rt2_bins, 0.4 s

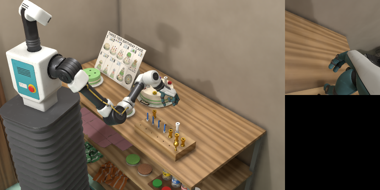R 461 -516 172, -3 -6 -100, 60 -80 3, 38, tips 15 20 124, 24 73 125, 6 73 125, -10 40 66, -21 39 59. Base. Camera -1161 -1203 1443, 73 39 -57, 47 -88 0

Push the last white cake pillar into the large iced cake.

0 84 78 117 135 124 65 155 128 128 128 128 128 128 128 128 128 128 128 128 128 128 128 128 128 128
